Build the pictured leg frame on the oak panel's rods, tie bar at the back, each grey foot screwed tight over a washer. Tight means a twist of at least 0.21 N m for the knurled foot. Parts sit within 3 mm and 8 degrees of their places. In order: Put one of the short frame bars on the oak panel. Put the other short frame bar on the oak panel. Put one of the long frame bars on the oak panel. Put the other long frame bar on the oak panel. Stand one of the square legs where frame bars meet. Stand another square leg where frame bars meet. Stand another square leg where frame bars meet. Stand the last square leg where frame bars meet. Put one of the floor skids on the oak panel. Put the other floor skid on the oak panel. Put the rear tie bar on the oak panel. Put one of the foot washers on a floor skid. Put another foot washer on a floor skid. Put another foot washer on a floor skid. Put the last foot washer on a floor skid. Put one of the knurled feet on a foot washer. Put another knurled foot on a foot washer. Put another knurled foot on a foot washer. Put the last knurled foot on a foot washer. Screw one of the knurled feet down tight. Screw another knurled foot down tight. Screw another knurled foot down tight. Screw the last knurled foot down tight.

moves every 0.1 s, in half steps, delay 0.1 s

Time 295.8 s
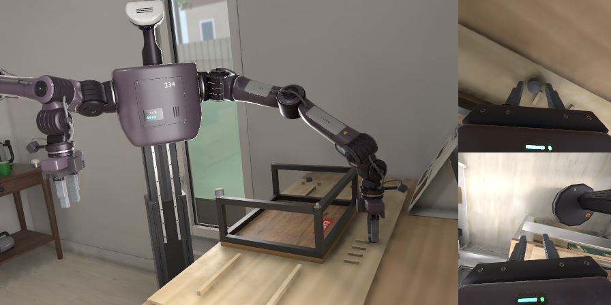C512 R390574490500600500522500597034e329491529 L599635526500600500485500401045e550529573

hold
L497498505500500500500
hold
L497496503500500500460
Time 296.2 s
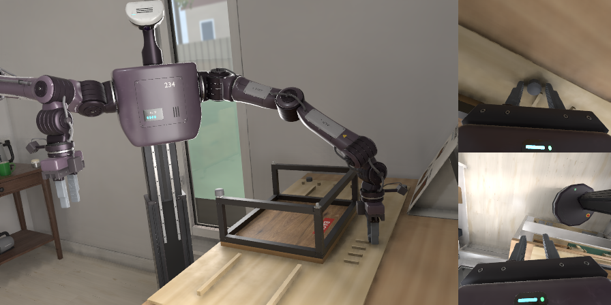C512 R390574490500600500522500597034e329491529 L599636526500600500485500401045e549530572

L497498503500500500460
L496498505500500500460
hold
hold
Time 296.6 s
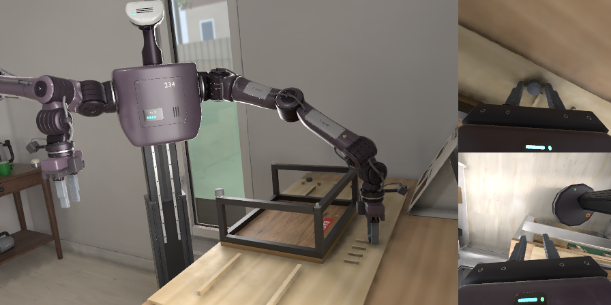C512 R390574490500600500522500597034e329491529 L599636525500600500485500401038e549530572

L497496503500500500461
hold
hold
hold
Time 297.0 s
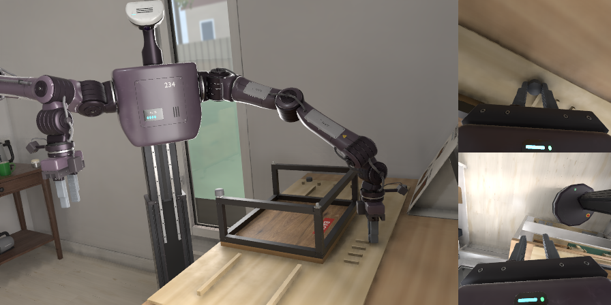C512 R390574490500600500522500597034e329491529 L599636525500600500485500401027e549531572

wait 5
L496498505
hold
hold
L496482505
L494464504
L490448502
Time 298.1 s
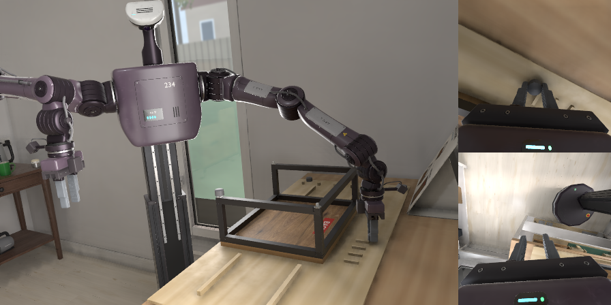C512 R390574490500600500522500597034e329491529 L599632525500600500485500401027e552527574

L483438499
L475424493
L466414487
L456414482
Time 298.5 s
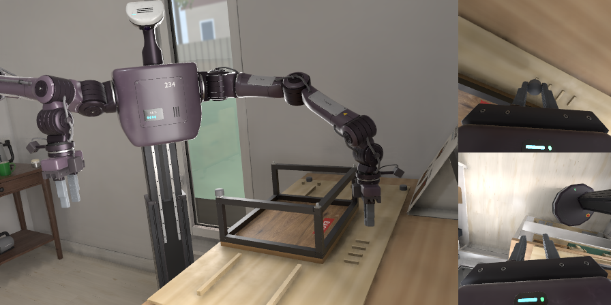C512 R390574490500600500522500597034e329491529 L594617523500600500485500401027e557515581

L447418476
L440426472
L435432468
L432436466e491468482
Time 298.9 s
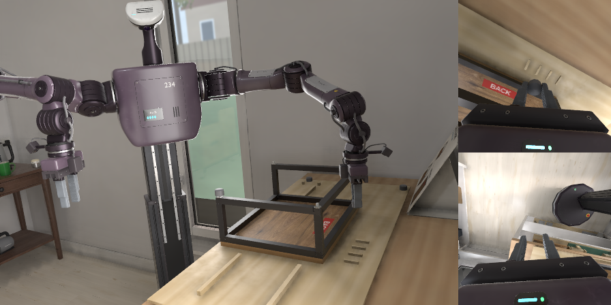C512 R390574490500600500522500597034e329491529 L582600517500600500485500401027e559507583

L428438465e487466476
L426440464e482462472
L426442464e478458468
L433448469e476462467
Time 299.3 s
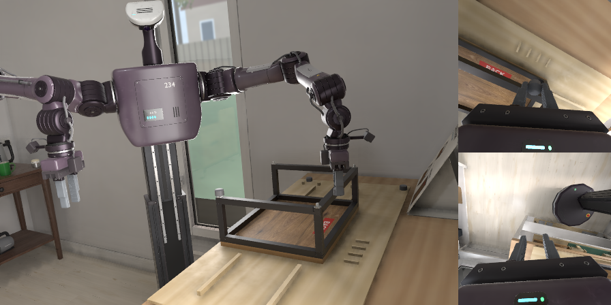C512 R390574490500600500522500597034e329491529 L566587508500600500485500401027e556499579

L440456472e476470467
L449468477e478476472
L460478482e479482473
L473490487e483490479
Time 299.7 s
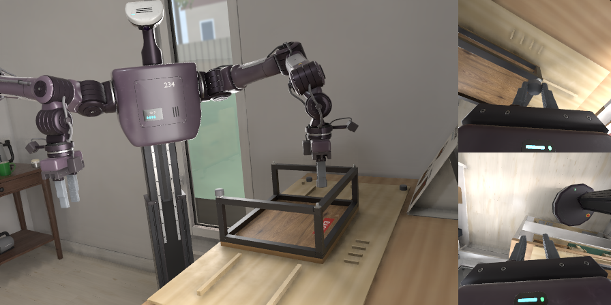C512 R389574490500600500522500597034e329491529 L555580502500600500485501401027e552492575

L483496494
L491500500
hold
hold
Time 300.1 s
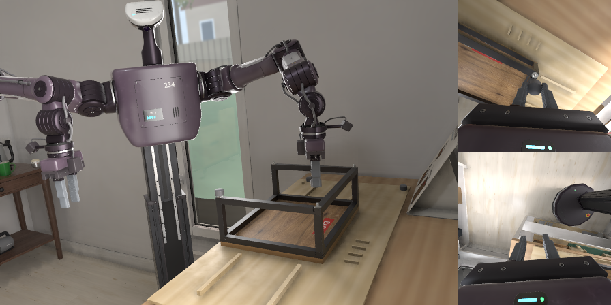C512 R389574490500600500522500597034e329491529 L552579501500600500485500401027e551492573

hold
hold
hold
L504500502
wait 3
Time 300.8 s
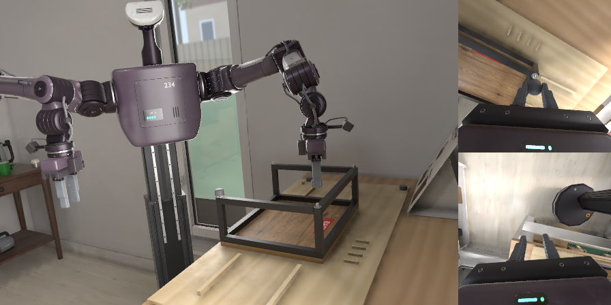C512 R389574490500600500522500597034e329491529 L553580501500600500485500401027e550492573

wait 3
L499510502
L499520502
L498528504
L498532504
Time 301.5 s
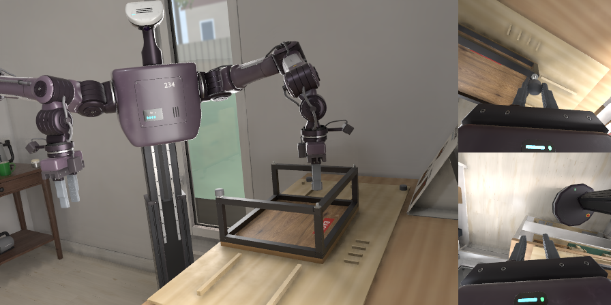C512 R389574490500600500522500597034e329491529 L553583501500600500485500401027e551494573

L498534504
L499532502
L498526504
L499518502
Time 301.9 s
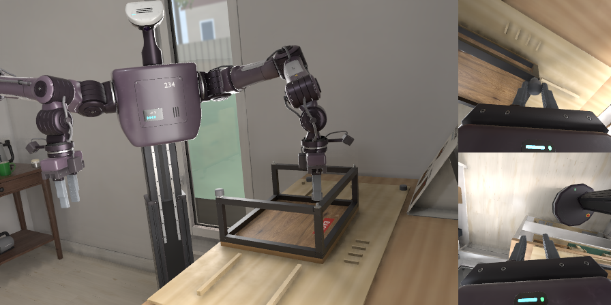C512 R389574490500600500522500597034e329491529 L553590501500600501485501401027e551497572

L499512502
L498508504
L499504502
hold
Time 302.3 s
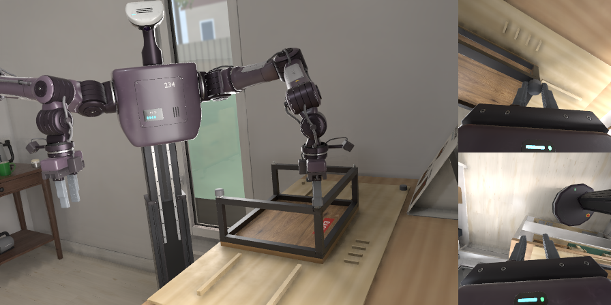C512 R390574490500600500522500597034e329491529 L553593501500600501485501401027e551498571

hold
hold
L499502502499530502500
L499502502499562502500
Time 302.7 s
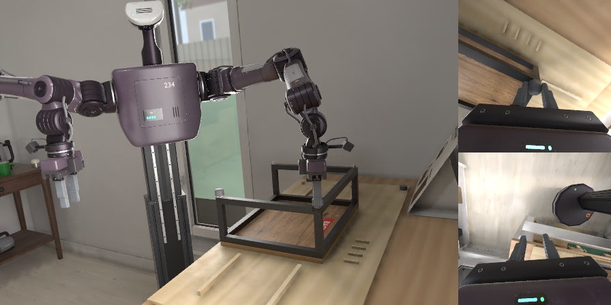C512 R389574490500600500522500597034e329491529 L553593501500600501482501402027e550498571

L499502502499572502500
L499502502499574502500
L499502502499574502500
L499502502499568502514
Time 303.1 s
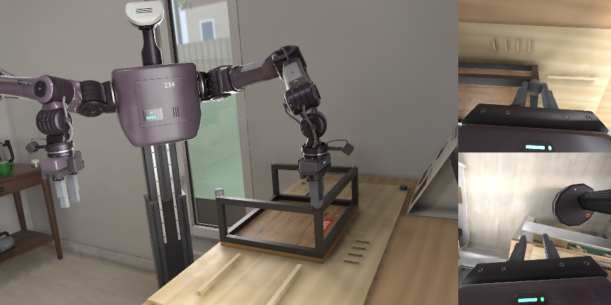C512 R389574490500600500522500597034e329491529 L553593501500600501433501425027e549496570

L499502502499544502500
hold
hold
hold
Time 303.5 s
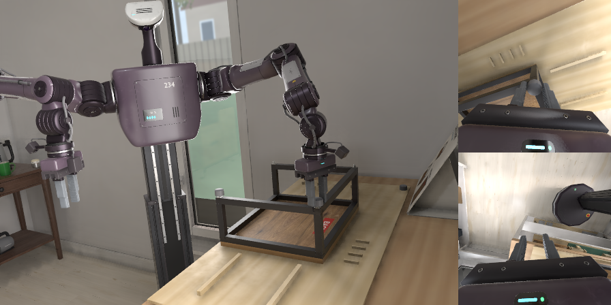C512 R389574490500600500522500597034e329491529 L553593501500600501416500445041e549495570

hold
L497494505
L500480504
L502466505
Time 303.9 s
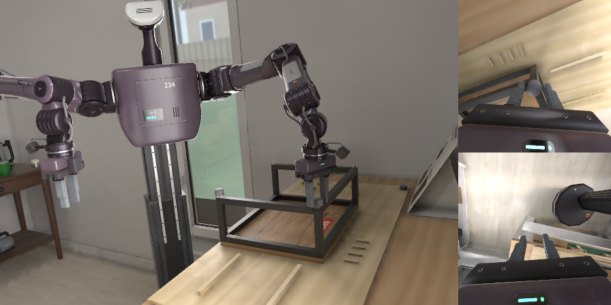C512 R389574490500600500522500597034e328491529 L552593501500600501416500445041e549494571

L509460515500494500500
L519458531500488500504
L529460547500482500500
L537466559500476500500
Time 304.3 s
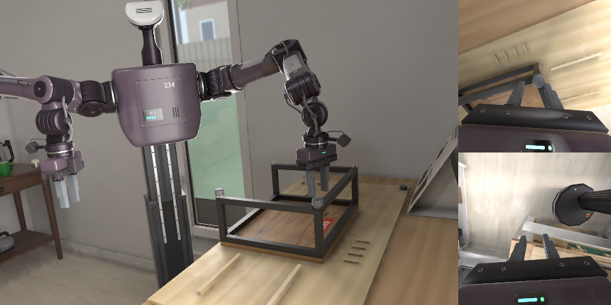C512 R389574489500600500522500597034e329491529 L555584505500600500420500440041e553490578

L546488572500472500500
L552510579500468500500
L544520571500472500500
L535520554500478500500
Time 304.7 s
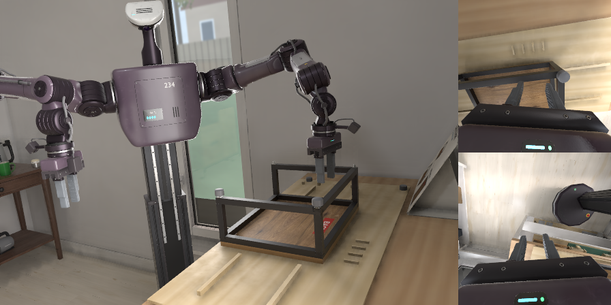C512 R389574490500600500522500597034e329491529 L566583520500600500435500424045e560493593

L524518538500484500500
L514516526501490498500
L507508514501494498500
hold
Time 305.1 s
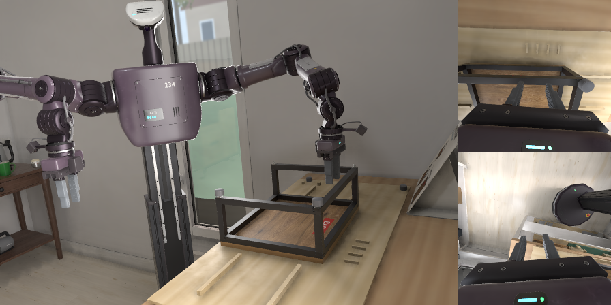C512 R390574490500600500522500597034e329491529 L571587528500600500444500417045e562495598

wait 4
L497498501
hold
hold
hold
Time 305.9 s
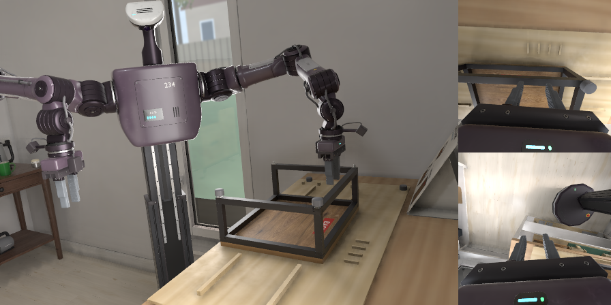C512 R390574490500600500522500597034e329491529 L571587528500600500444500417045e562495598

B499500503
B498501511
B495503523
B492505535
B489507546
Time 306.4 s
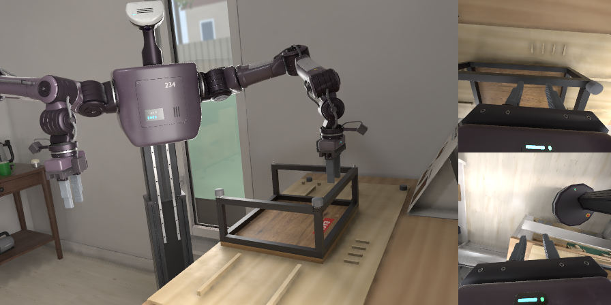C512 R395574489500600500518500598034e335491525 L575587536500600501448501414045e563495609

B487508555
B485508563
B484508570
B483509573
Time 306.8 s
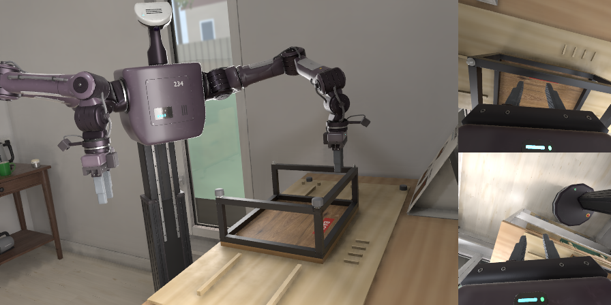C512 R419574492500600500500500600034e354491516 L587587570500600500464500407045e562495641

B482509575
B482509575
B483509573
B484509569
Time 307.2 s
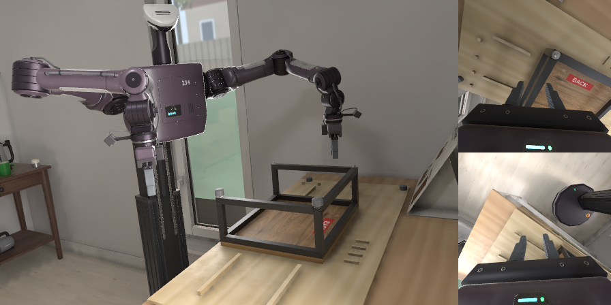C512 R448574502500600500477500597034e379491509 L594587616500600500487500401045e553495679

B486508563
B488507555
B490506545
B492505535
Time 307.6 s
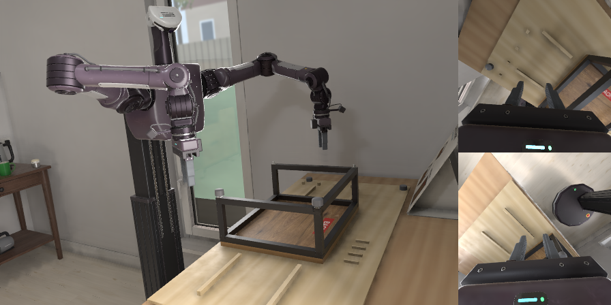C512 R469574514500600500459500591034e399491508 L591587653500600500505500400045e540495705

B494503524
B497502511
hold
hold
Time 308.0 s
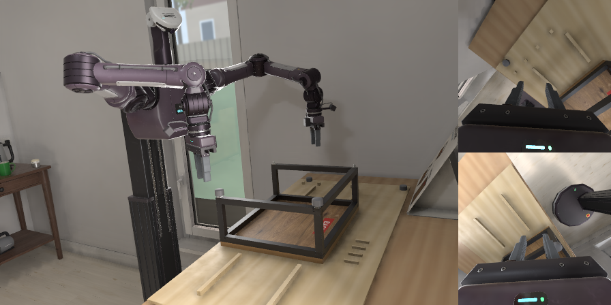C512 R475574519500600500454500589034e404491509 L589587665500600500511500401045e536495712

hold
hold
hold
L496494514500496500500
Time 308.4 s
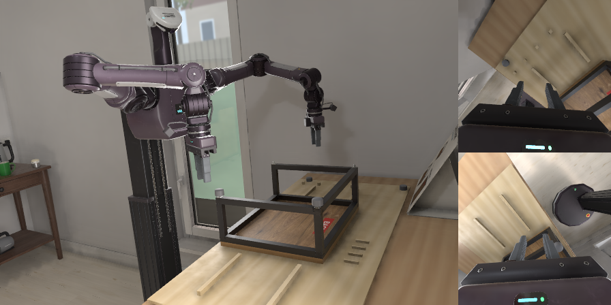C512 R475574518500600500454500589034e403491509 L589587664500600500511500401045e537495712

L494494523500492500500
L492504536500488500500
L493516549500484500500
L492536565500478500500
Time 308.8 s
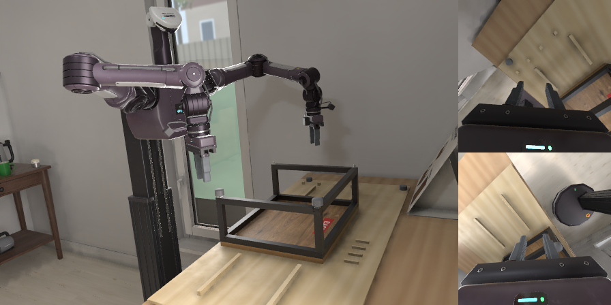C512 R475574518500600500454500589034e403491509 L588587670500600500518500402045e534497717

L490554575500474500500
L488566574500474500500e483540532
L490572566501476498500e486544525
L492572556501480498500e490536517
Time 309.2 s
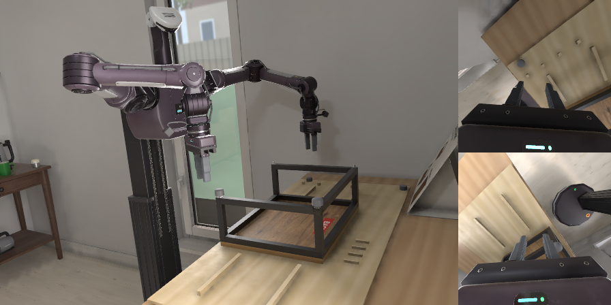C512 R475574518500600500454500589034e404491509 L587600686500600500537500407045e529505725

L493570543498484499500e496532505
L496566529498490499500
L495562520501494498500
L496552514501496498500
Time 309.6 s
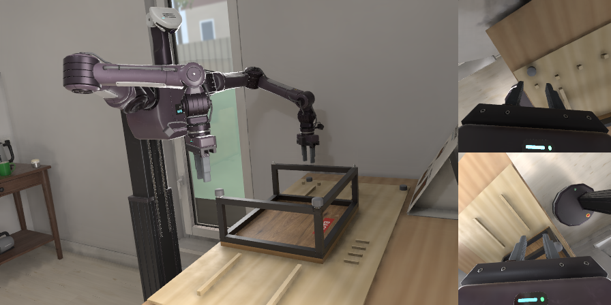C512 R475574518500600500454500589034e403491509 L586616694500600500546500411045e529511726

L496544509500496500500
L496534505
L497526501
L498514499
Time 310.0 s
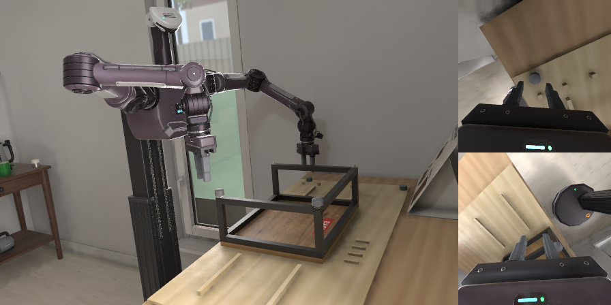C512 R475574518500600500454500589034e403491509 L586626696500600500548500412045e531513723

hold
L497496501
hold
hold
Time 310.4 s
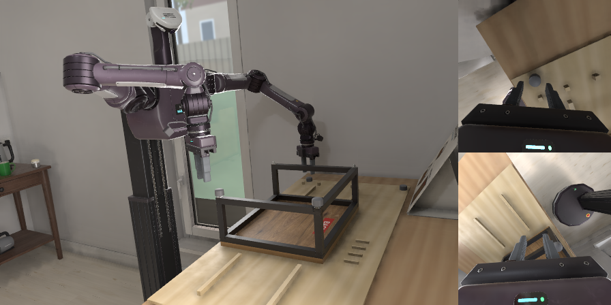C512 R475574518500600500454500589034e403491509 L586627696500600500548500412045e531514723

hold
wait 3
L498506499
L498514499
L498520499
